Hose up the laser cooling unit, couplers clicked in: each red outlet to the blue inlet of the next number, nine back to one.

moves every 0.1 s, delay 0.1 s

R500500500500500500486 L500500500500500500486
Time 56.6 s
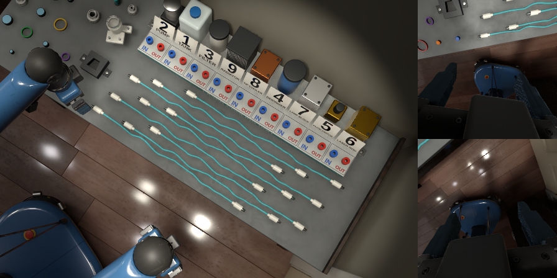C580 R469805239500600500558500419094e406769195 L411805336500600500558500419094e349764289

R496503500499497500500 L496504499501503501500
R491508500496492501460 L490510498502508503460
R482516501492485501460 L480519495504514506460
R474524502489478501460 L471528493506521509460
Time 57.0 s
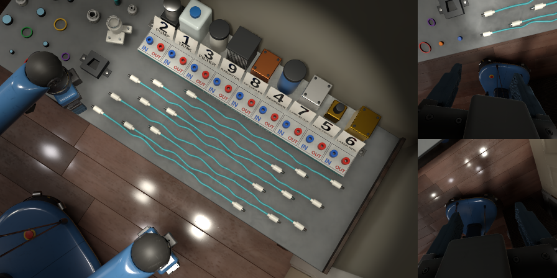C580 R465809239499600494568496427071e404770196 L407809335495600504548505412065e346767286

R470527501487474502460 L464533494507525511462
R470526498486473502467 L460532495507527512472
R471525495486473502500 L456529497507527514500
R473524493486474503500 L453525500506527514500
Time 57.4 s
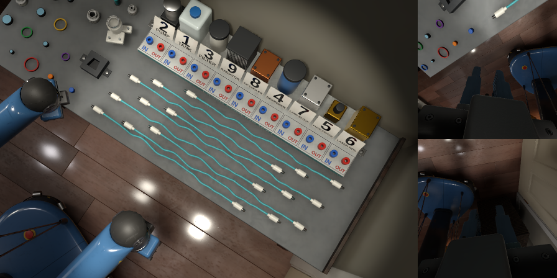C580 R452820239503596474591486461024e395773197 L389823333481597518508520402023e335774277

R474521492486474503500 L453522500505526515500
R472520492486474502500 L455519499504526516500
R469517493486475502500 L461516497503526516500
R466516495486476502500 L466514495503525517500
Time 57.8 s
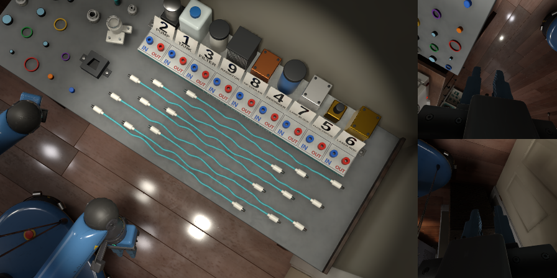C580 R440829236514589456599486502024e386776195 L370832332470589534464522409023e321779268

R464514496486476502500 L471511492502525518500
R462513498486476502500 L475509489502525518500
R463512499486477502500 L479507489502523517500
R465511499487479502500 L482506490501521516500
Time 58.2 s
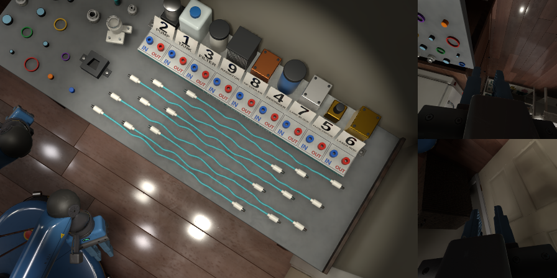C580 R423835234530579446591493540024e378778192 L359836328463579549429511430023e311781260

R473508500490484502500 L486505492501516513500
R483505499494490501500 L491503495501511508500
R492503500497495501500 L496501497500506504500
R497501500
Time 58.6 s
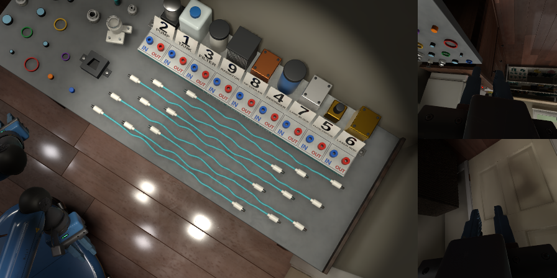C580 R415838234539573444583500556024e374778191 L354838326462573557417500444023e306781257

L500500500
hold
hold
B501499501
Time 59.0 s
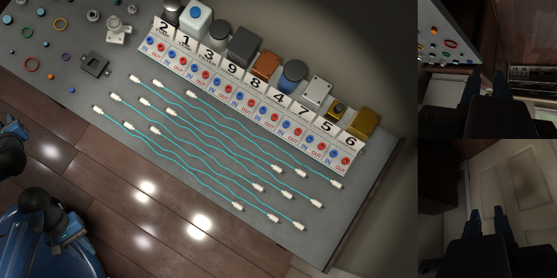C580 R415838234538573444583500556024e374778191 L354838326462573557417500445023e306781257

B504496503
B508493505
B513489508
B517485511
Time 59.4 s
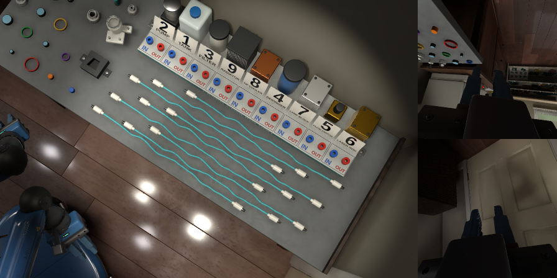C580 R418838235539573444582500557024e379778192 L356838326462573556418500443023e309781257

B520481514
B524479516
B527476518
B530474520
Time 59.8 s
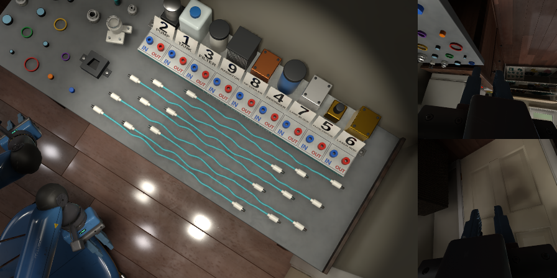C580 R430838238542573446579500561024e393778193 L364838326459573554421500439023e320781255

B532471521
B535469523
B537468525
B539467526
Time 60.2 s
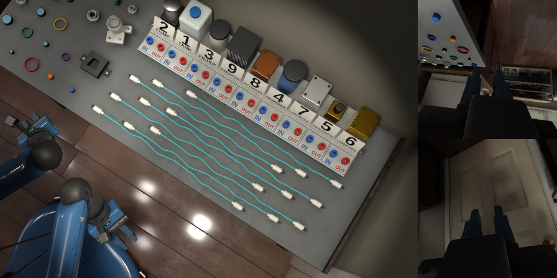C580 R448838244545573449575500567024e413778196 L375838327455573551425500434023e337781253

B540465526
B541464527
B541465527
B541465527
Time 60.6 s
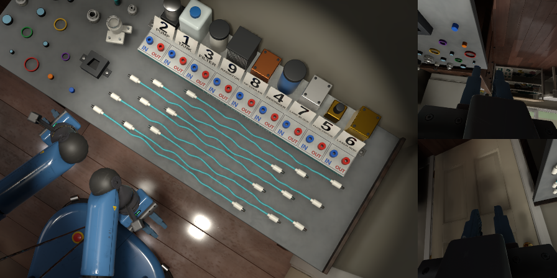C580 R468838253549573453569500573024e437778202 L389838329451573547431500428023e356781252

B540465527
B539466526
B537467525
B536469524
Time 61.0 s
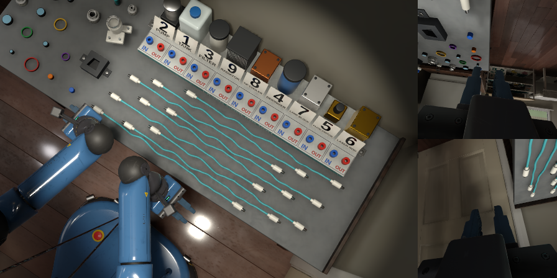C580 R486838262553573457563500578024e460778209 L402838332447573543437500423023e375781253

B534471522
B531473520
B528475519
B525477517
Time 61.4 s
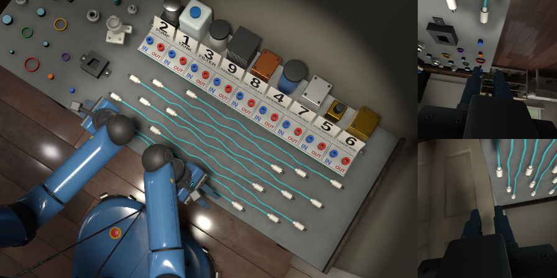C580 R500838271555573461558500582024e477778217 L411838336445573540442500419023e390781254

B522480515
L499500499 B518484512
B514488509
B510491507
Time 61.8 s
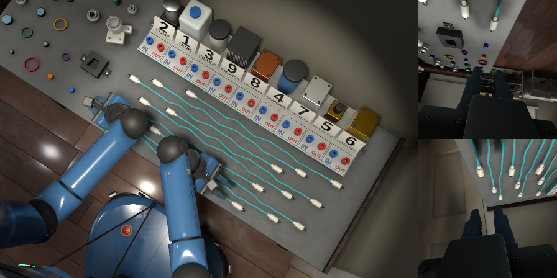C580 R509838277557573463555500584024e488778222 L418838338443573538445500417023e399781256

B506494504
hold
hold
R499500499 L499500499
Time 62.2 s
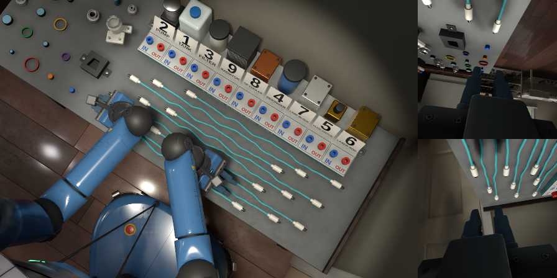C580 R510838278557573463554500584024e490778222 L418838338443573537446500416023e401781256

R499506496 L499506497
R499514493 L501514494
R500524490500501500500 L502524492500501500500
R500532489 L501532491
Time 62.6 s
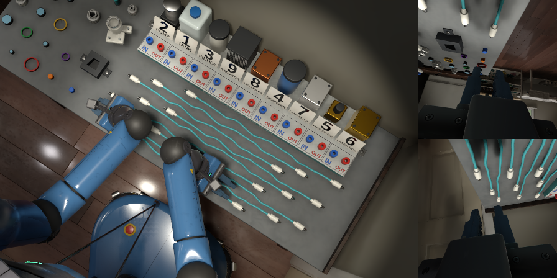C580 R510844275557573463554500584024e490778221 L418844336443573537445500416023e400781256

R499535490 L500534492
R499532493 L500531494
R499523496500501500500 L500523496
R499513498 L500514498
